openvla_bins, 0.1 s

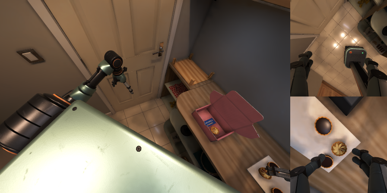R 723 429 523, 0 53 85, -92 -33 21, 68, tips 0 -43 145, 12 41 147, -12 42 147. L -158 -60 686, 0 53 85, 88 40 -26, 126, tips 0 75 145, 12 -74 147, -12 -74 147. Base. Camera 765, 0 -53 -85

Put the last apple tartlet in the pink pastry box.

128 132 136 128 128 128 137 128 128 128 128 128 128 128 128 128 128 128 128 128 128 128 255 128 128 128 128 128 128 128 128 128 128 128 128
